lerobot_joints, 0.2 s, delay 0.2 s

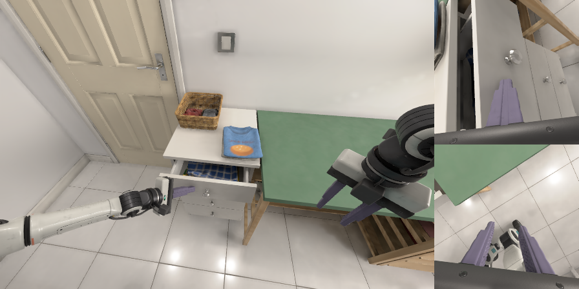R joints 64 74 -60 135 -91 98 106, 313 -292 942, 0 0 -100, -74 -68 0, 46. L joints 42 48 -86 91 -143 7 -43, 503 113 711, 52 -60 -60, -70 9 -70, 0. Torso joints 370. Base. Head 0 45. Camera 151 0 1341, 71 0 -71, 0 -100 0
{"right_j1.pos": 63.6, "right_j2.pos": 74.4, "right_j3.pos": -59.8, "right_j4.pos": 135.2, "right_j5.pos": -91.4, "right_j6.pos": 98.4, "right_j7.pos": 106.4, "right_grip.pos": 36, "left_j1.pos": 41.6, "left_j2.pos": 47.8, "left_j3.pos": -86.2, "left_j4.pos": 90.5, "left_j5.pos": -143.0, "left_j6.pos": 7.1, "left_j7.pos": -43.3, "left_grip.pos": 0, "t1.pos": 369.9, "forward.pos": 0.0, "left.pos": 0.0, "turn_left.pos": 0.0, "pan.pos": 0.1, "tilt.pos": 45.1}

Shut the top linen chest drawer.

{"right_j1.pos": 63.7, "right_j2.pos": 74.3, "right_j3.pos": -59.7, "right_j4.pos": 135.1, "right_j5.pos": -91.2, "right_j6.pos": 98.6, "right_j7.pos": 106.4, "right_grip.pos": 36, "left_j1.pos": 44.2, "left_j2.pos": 43.6, "left_j3.pos": -87.9, "left_j4.pos": 83.0, "left_j5.pos": -141.3, "left_j6.pos": 2.6, "left_j7.pos": -45.9, "left_grip.pos": 0, "t1.pos": 368.7, "forward.pos": 0.0, "left.pos": 0.0, "turn_left.pos": 0.0, "pan.pos": 0.1, "tilt.pos": 45.0}
